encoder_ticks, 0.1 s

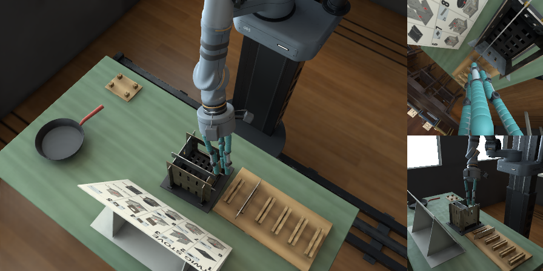R joints 35 -60 42 126 -40 -22 83, 548 153 956, 29 39 -87, -4 -91 -42, 22. Torso joints 865. Base. Camera 970 341 1960, -42 -26 -87, -57 82 3
2445,1367,2520,3481,1598,1799,2995,22,865,0,0,2048

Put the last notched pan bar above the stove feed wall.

2493,1220,2534,3458,1899,1838,2871,22,865,0,0,2048
